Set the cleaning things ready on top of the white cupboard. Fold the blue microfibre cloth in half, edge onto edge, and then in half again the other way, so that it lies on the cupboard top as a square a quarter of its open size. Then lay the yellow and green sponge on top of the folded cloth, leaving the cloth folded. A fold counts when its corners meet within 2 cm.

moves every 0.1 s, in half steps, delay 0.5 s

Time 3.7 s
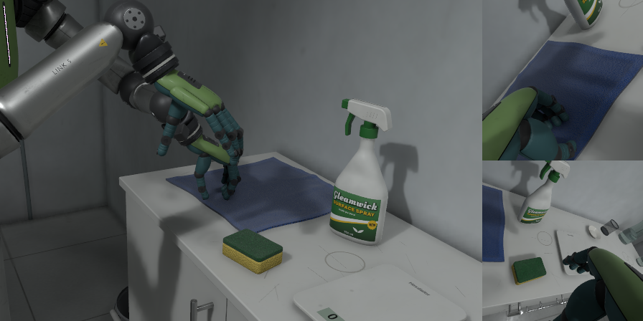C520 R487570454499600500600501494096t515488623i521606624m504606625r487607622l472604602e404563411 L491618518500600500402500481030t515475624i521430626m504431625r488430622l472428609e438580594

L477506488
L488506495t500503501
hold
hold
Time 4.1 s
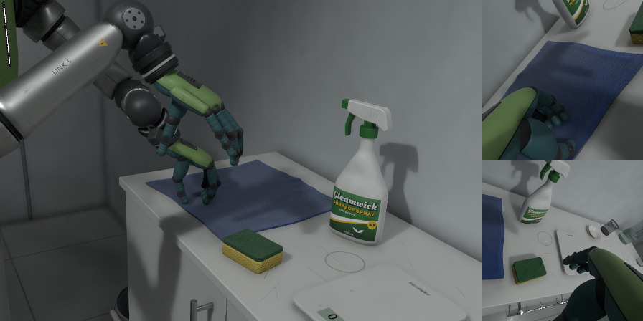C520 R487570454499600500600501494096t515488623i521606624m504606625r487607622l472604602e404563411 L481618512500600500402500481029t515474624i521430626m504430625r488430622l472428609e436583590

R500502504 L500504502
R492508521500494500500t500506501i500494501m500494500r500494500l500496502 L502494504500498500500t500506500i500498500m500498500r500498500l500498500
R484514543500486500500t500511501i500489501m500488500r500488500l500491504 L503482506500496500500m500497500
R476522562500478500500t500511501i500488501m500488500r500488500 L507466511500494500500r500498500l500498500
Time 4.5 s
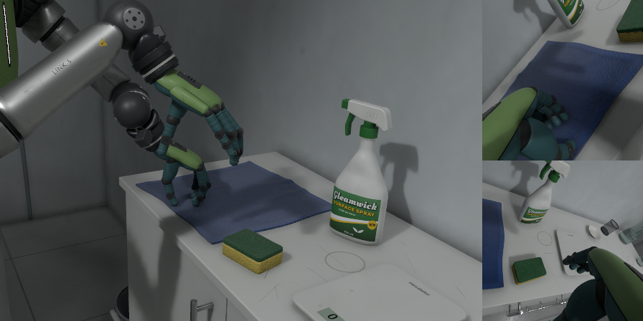C520 R487570454499600500600501494096t515488623i521606624m504606625r487607622l472604602e404563411 L477618510500600500402500481029t515475624i521431626m504431625r488430622l472428609e435585588

R470528577500474500500t500512500i500488500m500488500r500488500 L508456517502492500500t501500500m500499500
R467532587500472500500t500512500i500489500m500488500r500488500l501495503 L514456523502490500500t500498500
R467532589500472500500t500512500i500489500m500488500r500488500l501490503 L517458532500490500500t500498500e515482516
R467534587500474500500t500512500i500489500m500488500r500488500l500485503 L522464540500490500500e514480525
R467534589502476500500t500511500i500489500m500488500r500488500l500485501 L525472551500488500500
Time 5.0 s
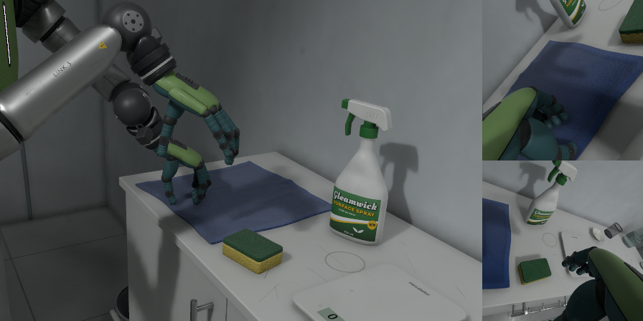C520 R485572461500600500600500501086t515496624i521596626m504598625r487598622l472598605e404566412 L477615511500600500402500479036t515480625i521429626m504428625r487429622l472427609e436584588

R467536585502478500500t500510500i500488500m500488500r500488500l500488500 L534480564500486500500
R467536583500480500500t500509500i500494500m500495500r500495500l500490500 L540488578500484500500
R470534577500484500500t500504500i500494500m500495500r500495500l500496500 L544494585500484500500
R470536577500484500500t500503500m500497500l500496500 L547496591500486500500e494482560
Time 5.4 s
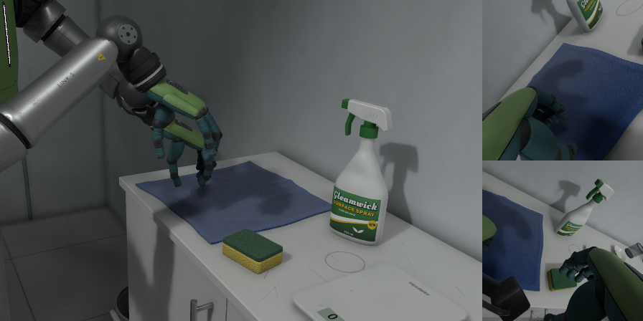C520 R479578477500600499598500519060t515509624i521584626m504584625r488584622l473591608e404570416 L480607515500600500404500473035t515479625i521429626m504428625r487428622l472426609e438581589

R472534576500484500500t500502499i500497499m500499499 L547498589500486500500e492480559
R472536576502484500500t501513497i500493498m500496499 L547498591500486500500e491482553
R472536574502484500500t500502500i500499500m500499500 L545500587502484500500e489484547
R471536571500482500500t501508498i500496499m500497499 L545502587502484498500
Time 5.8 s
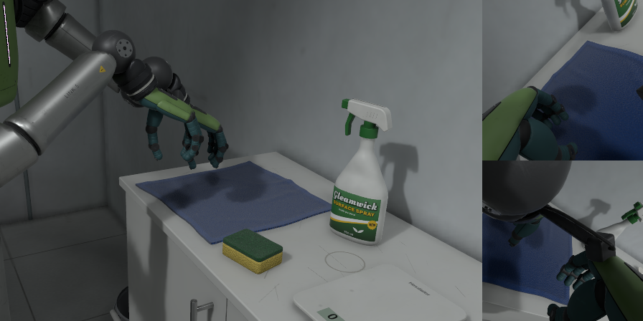C520 R470586498500600500593500537033t515523625i521570626m504571625r488571622l472572609e406577426 L488602531500600500408500461035t515478625i521429626m504428625r487428622l472426609e438578601

R473540570500484500500t499495502i500504501m500501501 L542508583500486498500
R473544568500490500500 L539518576500490500500
R478542554500496500500t499495501m500501501 L530526559
R484538543i500501500 L524530545
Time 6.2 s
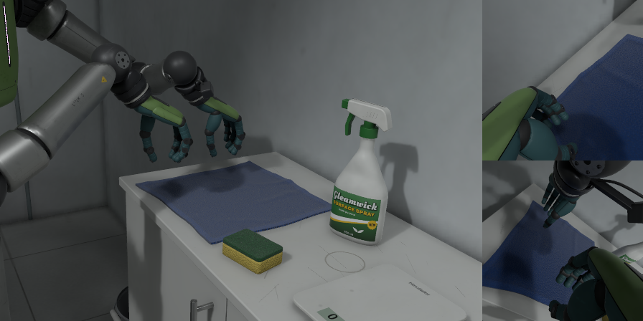C520 R464594514500600500588500548020t516530623i521564624m504567625r488568622l472570609e407582434 L499602551499600500413499451035t515478625i521429626m504428625r487428622l472426609e436574613

R489530529 L515526530
R492524519 L510520519
R497512510 L505512509
hold
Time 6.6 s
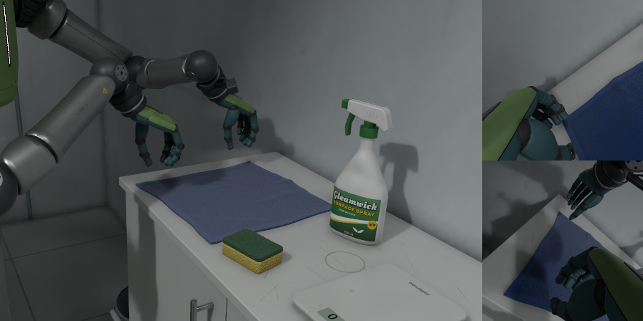C520 R459602528500600500583500556024t515528624i521566625m504567625r488568622l472570609e407585441 L507604567500600500417500444035t515478625i521429626m504428625r487428622l472426609e434572619

R500500500
hold
R498502500t500498500i500502500m500502500r500502500l500502500 L498502500t500497500i500502500m500503500r500502500l500502500
R496512502 L498510498t500494499i500504499m500502500
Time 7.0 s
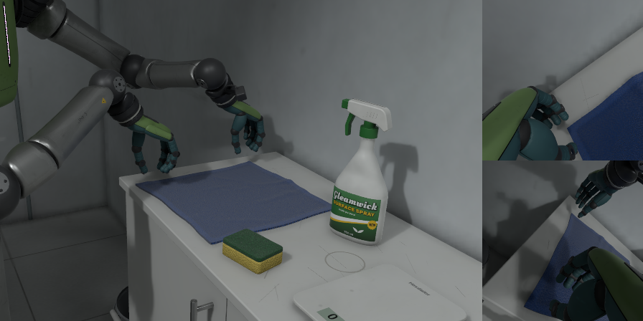C520 R456609535500600500583500556026t515526624i521567625m504567626r488568622l472570609e405589446 L511609574500600500417500444035t515478625i521429626m504428625r487428622l472426609e431573622

R493522505 L497520494t500498500i500502500m500502500
R493526505 L497524494
R493524505 L497524494
R498520504 L498520496
R500518500 L500516498
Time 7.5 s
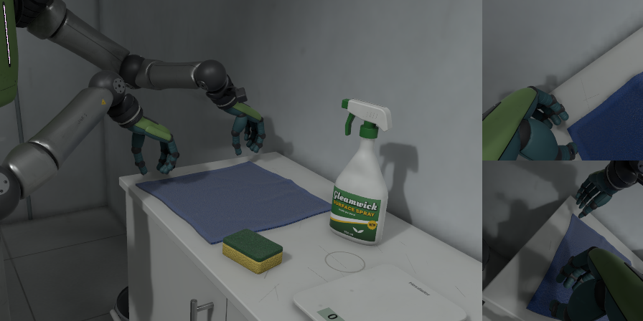C520 R456610535500600500583500556028t515525624i521568625m504568626r488569622l472571609e405589446 L510610574500600500417500444032t515477625i521430626m504429625r487429622l472427609e431573622

R498514500 L500512500
R498510500 L500508500
R500506500 L500506500
R500508500 L500506500
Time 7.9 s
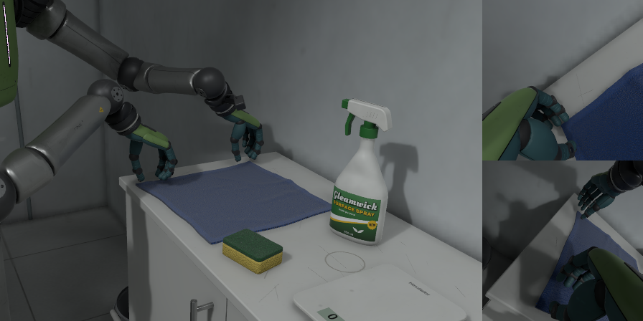C520 R454614536500600500583500556030t515524624i521569625m504569626r488570622l472571609e403591447 L510615573500600500417500444030t515476625i521431626m504430625r487430622l472428609e430575621

L500506500
Rm500501500 L500508500
hold
Rt501500500
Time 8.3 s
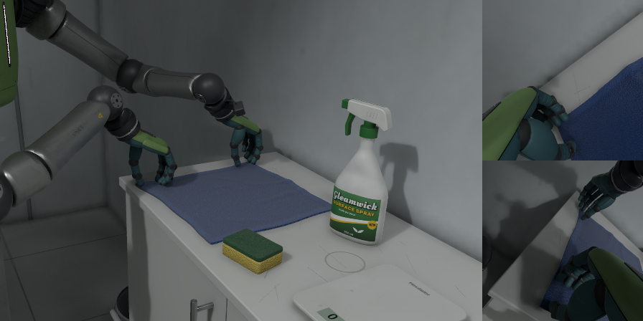C520 R454617537500600500583500556030t515524624i521569625m504569625r488570622l472571609e402592446 L510617573500600501417500444030t515476625i521431626m504430625r487430622l472428609e429576621

Rt501500501
Ri500501501 Li500499500
R500506500t501502500i500499500m500498500r500497500l500497500 Lt500497500i500503500m500503500r500503500l500503500
R502506502t501506500i500496500m500496500r500495500l500495500 L496506500t500495500i500505500m500505500r500505500l500505500
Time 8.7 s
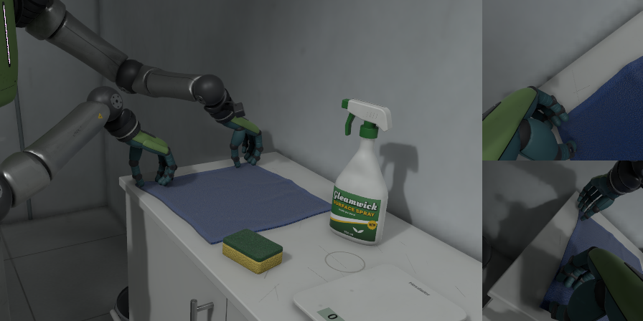C520 R454617537500600500583500556030t515524625i521569625m504569625r488570622l472571609e401592446 L510618573500600500417500444030t515476625i521431626m504431625r487430622l472428609e429576620

R506506503i500495500r500495500l500495500 L494506497i500506500r500505500l500505500
R508506505t500505500m500496500r500494500l500495500 L492506495t500494500i500506500m500505500r500505500l500505500
R508506505t500505500i500495500m500496501r500495500l500494500 L492508495t500495500i500506500m500505500r500505500l500505500
R508506505t500505500i500495500m500496501r500494500l500494500 L492506495t500495500i500506500m500505500r500505500l500505500
R508506505t500505499i500496500m500496500r500494500l500494500 L490506495t501495500i500506500m500505500r500505500l500505500
R508506505t500506500i500496500m500495500r500494500l500494500 L490508495t500495500i500506500m500505500r500505500l501505500
R508506505i500496501m500496501r500494500l500494500 L492508497t500496500i500507499m500505500r500505500l501505500
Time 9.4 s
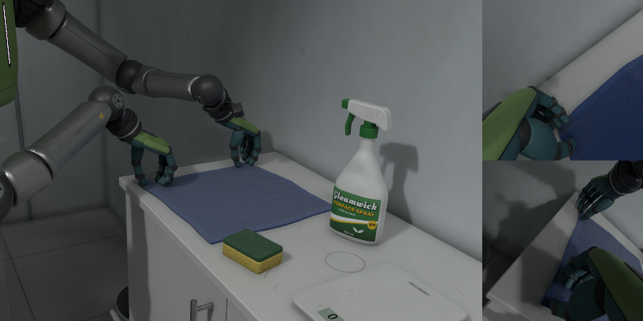C520 R455617537500600500583500556020t515529625i521564625m504565625r488564622l472566609e402591447 L509618572500600500417500444020t515471625i521437626m504436625r488436622l472434609e429576620

Rt500505500i500497501m500496501r500494500l500494500 L494508497t500496500i500507499m500505500r500506500l500505500
Rt500507499i500495500m500495500r500494500l501494500 Lt500495500i500507499m500505500r500506500l500505500
Rt500508499i500494499m500495500r500494499l501495500 Lt500494500i500502499m500505500r500506500l500505500
Rt501503499i500493499m500494500 Lt500498499m500506499r500506500l500505500
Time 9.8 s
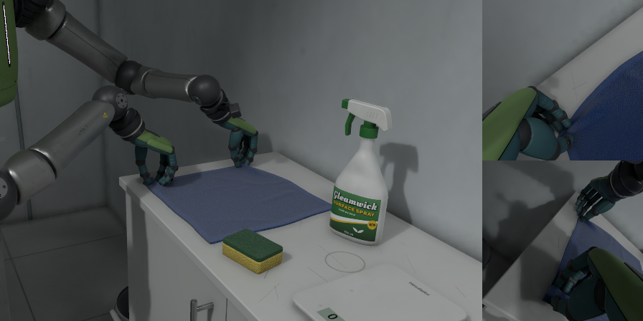C520 R457617538500600500583500556008t515534624i521557625m504558625r487556622l472558609e403591449 L507618571500600500417500444006t515464624i521444626m504442625r487442622l472440609e429577620

Ri500497500m500494500 L498508500t501494499i500505499m500502499l500505500
Rt501508498i500497499m500498499 Lt501488496i500508497m500503498
Rt501515496i500495498m500498498 Lt502482494i499510496m500504497
Rt502521494i499493497m500497497 Lt502480493i498512495m500505497
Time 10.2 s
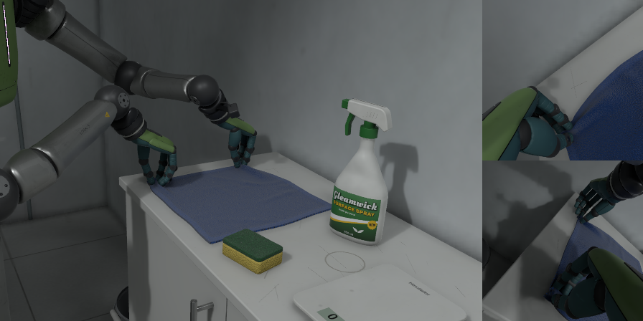C520 R457617539500600500583500556003t514536626i521553626m504553626r487549622l472551610e403591449 L507618571500600500417501444002t515463626i521447626m504446626r487449622l472446609e428577620

R496506500t502522493i499492497 L496506502
R483498504 L483500504
R465490511m501496498 L467490511
R444476518 L446476515
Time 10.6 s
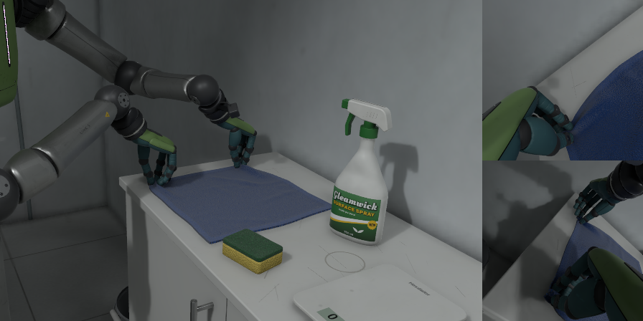C520 R457617539500600500583500556001t515534626i521551626m504551626r487547621l473549610e404591449 L507618571500600500417500444001t515463625i522447626m504447626r487453622l472451609e428577620

R433462523i500491497m501495498 L436462518
R434450521 L436450516
R440438518t502521493 L442440514500502500500
R457426510500504500500 L459426506500504500500e501472526
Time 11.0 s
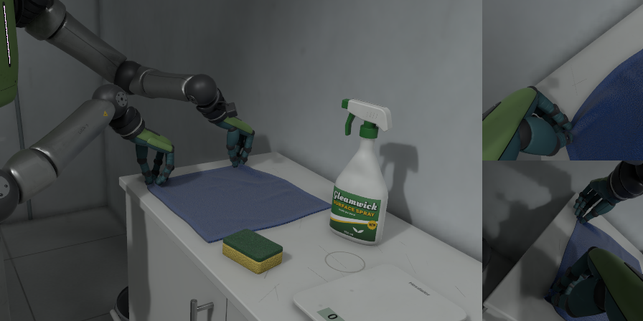C520 R454616540500600500583500556000t514536626i521551626m504551625r487547621l473549610e403592449 L503617572500600500417500444000t514462625i520447626m503447625r487453622l472451609e427577623

R478418504500506502500t501521493i498490496 L478418500500506502500
R490412497500506502500e552460523 L492412495500506502500
R496412496500506502500e574432505 L497412494500504502500
R501418494e577418496 L501416492e535468491
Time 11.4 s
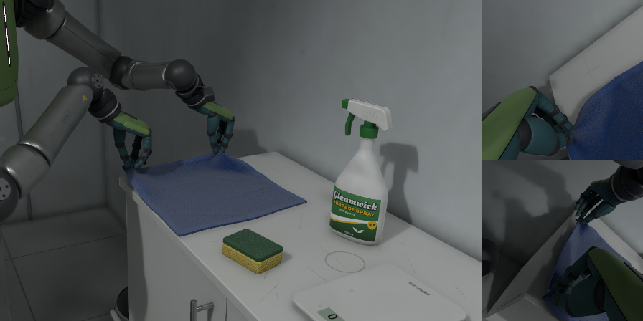C520 R440606544500600500583500556000t515536626i522551626m504551626r487547621l473549610e402593454 L490607575501600500417501444000t514462625i520447626m503447625r487453622l472451609e421574631

R503426494e567418493 L503426492500502500500e536454500
R502440496e551430493 L502442496e529444509
R502456498e537444494 L502456498e523446512
R502478498e519468496 L502478500e511468507
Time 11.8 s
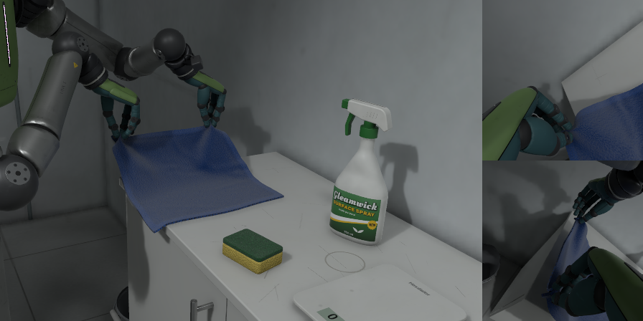C520 R436587544500600501585500552000t515537625i522553626m504552626r487547621l473549610e413585458 L487588574500600500415500447000t514462625i520447626m503447625r487453622l472451609e426568632

hold
R500500500 L500500500
hold
hold
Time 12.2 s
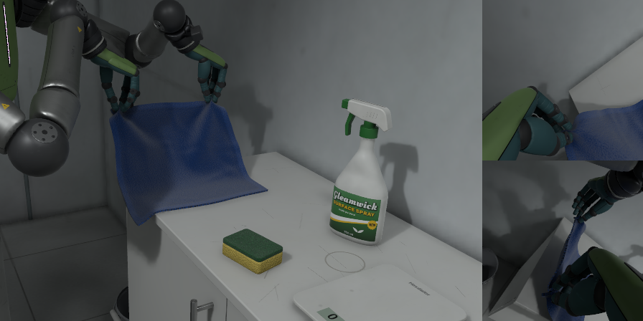C520 R437574543500600500586500552000t515537625i522553626m504552626r487547621l473549610e424570457 L487575573500600500414500448000t514462625i520447626m503447625r487453622l472451609e432557633

hold
hold
hold
hold
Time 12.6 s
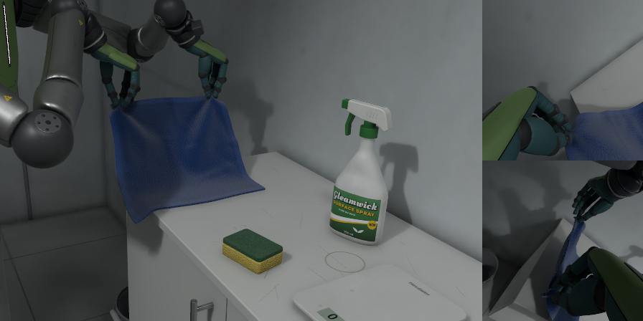C520 R437573543499600500586501552000t515537625i522553626m504552626r487547621l473549610e425568456 L487574573500600500414500448000t514462625i520447626m503447625r487453622l472451609e433556633

R500502500 L500502498
R505514494506500503500e495500473 L503514492506500505500e513488493
R507530489513500507500e487504448 L507530487515500510500e523474486
R512544483521500512500e466528434 L514544481523502512500e534464477
R512554479527500515500e445550432 L516554478525502515500e542462466
R515560475530502517500e426564436 L519556476528500517500e547462452
R517560474530502517500e419564444 L519556470528500519500e550466441
R521560470530500517500e419552444 L524556466528500517500m501505498e549472429
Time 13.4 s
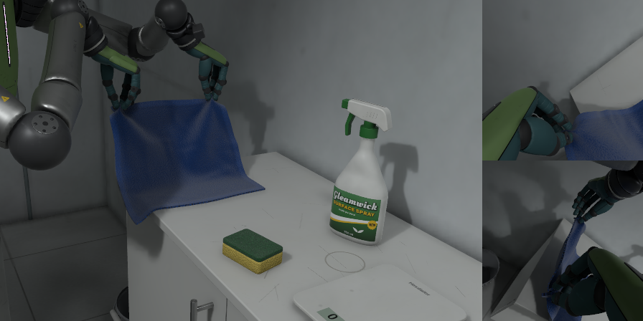C520 R438576542497600505586500552000t515537625i522553626m504552626r487547621l473549610e424569451 L488577572496600505414500448000t514462625i520447626m503447625r487453622l472451609e435553632

R524558464530500517500 L526556462530502517500e549480416
R526554458528500517500 L533552455530502517500e544490402
R531552453528502517500 L538552446528500517500e540492385
R535548449530502517500 L542548440528500517500e535488371
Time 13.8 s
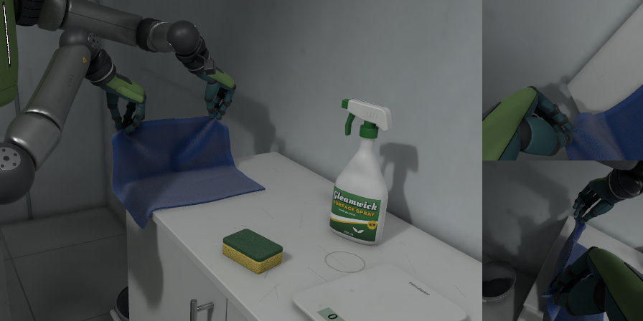C520 R440588538485595525586500551000t515538625i522553626m504552626r487547621l473549610e410581438 L491589568484595526414499449000t514462625i520447626m503447625r487453622l472451609e445546622

R535542449529500515500 L542540440527500515500e524486366
R535536447525500513500 L542534442525500513500e512488362
R533530451519502510500 L540528446519500510500e497502373
R529524455511502507500 L535522451510500505500
